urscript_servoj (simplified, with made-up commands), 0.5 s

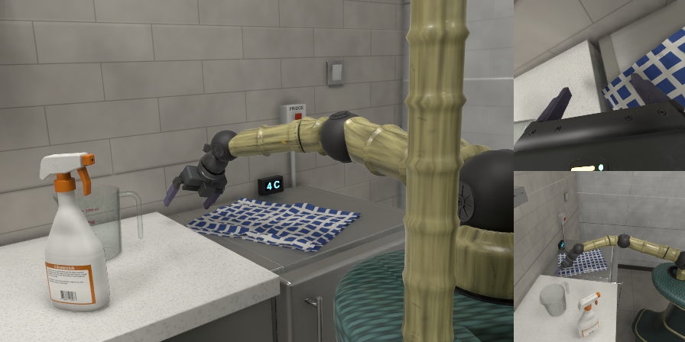R joints -5 84 74 50 96 -40 -144, 766 403 72, 48 48 -73, 44 -85 -27, 110. Torso joints 683. Camera -432 353 401, 97 -11 -21, -13 -99 -5
servoj([-0.0892, 1.4723, 1.2970, 0.8667, 1.6786, -0.6921, -2.5202])
rq_move(1)
set_torso([0.683])

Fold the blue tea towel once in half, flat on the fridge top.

servoj([-0.1728, 1.5171, 1.3094, 0.7975, 1.6792, -0.6490, -2.4850])
